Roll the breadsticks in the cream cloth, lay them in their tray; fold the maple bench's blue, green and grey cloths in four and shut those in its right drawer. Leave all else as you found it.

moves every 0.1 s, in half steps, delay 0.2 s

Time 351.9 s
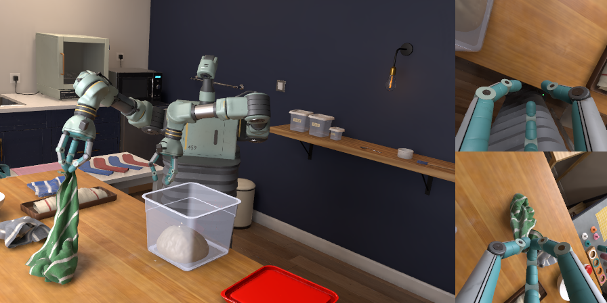C514 R396598567484589458402491519000t500491646i504503643m494506644e388554660 L454631646484597484403481484040t500528647i524486647m476486647e531560644

R527416547509504499500 L489480506490492513500
R524416555510504497500 L487480506490492515500t500502500i502499500m498499500
R519418559510504497500 L485478505488492515500i501499500
R518420563510504497500 L483478504488492515500t500502500i502499500m498499500
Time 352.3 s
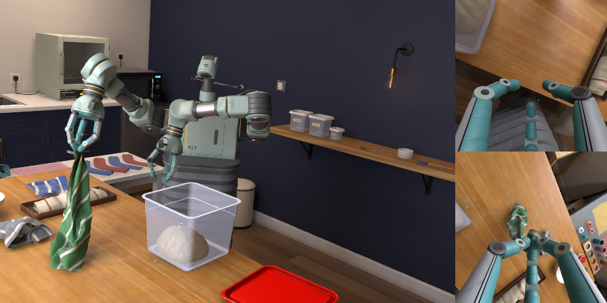C514 R400585574483591463402490520000t500491646i504503643m494506645e392545663 L451629646478595478406473481044t500530647i526485647m474485647e532558644

R515426566510504497500 L484478502488494515500
R512430567510504497500 L484480502487494516500t500502500i502499500m498499500
R511438565510506497500 L486480503487496516500
R510444562510506497500 L486482503487496516500
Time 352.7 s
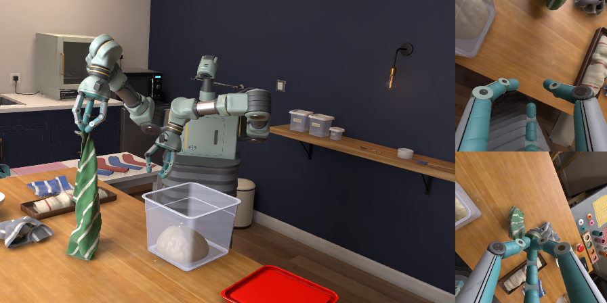C514 R402573584484593468403491522000t500491646i504503643m494506645e394538669 L448625646471591470409464480048t500532647i528484647m472484647e531557645

R509452559509504499500 L487482501487498516500
R508458557509504499500e503480519 L487482499485500516500t500501500m499499500
R506462556508504501500e498486516 L487482499485500516500
R504464555508504501500e496490516 L487484499483500515500t500501500i501499500m499499500
